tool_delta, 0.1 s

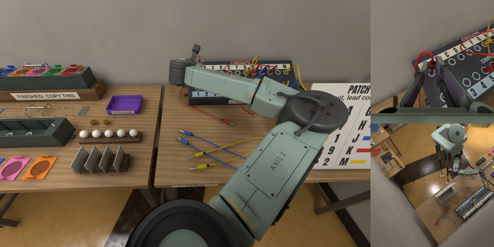R 60 302 662, 32 31 89, 89 22 -40, 15. Base. Head -2 47. Camera 1313, 0 73 68, 100 0 0

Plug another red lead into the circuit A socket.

R489499511500500500485 B500500500
